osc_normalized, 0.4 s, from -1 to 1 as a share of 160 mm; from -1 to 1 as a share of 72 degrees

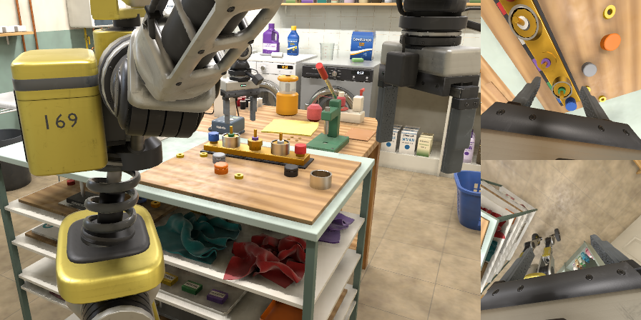R 341 -317 314, 0 0 -100, 0 -100 0, 110. L 405 527 138, 0 0 -100, -99 -10 0, 76. Base. Camera -26 -730 482, 31 89 -34, 95 -33 0

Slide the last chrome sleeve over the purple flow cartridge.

[0.000, 0.000, 0.000, 0.000, 0.000, 0.000, -1.00, 0.232, -0.535, -0.006, 0.000, 0.000, 0.000, -0.38, 0.000, 0.000, 0.000]
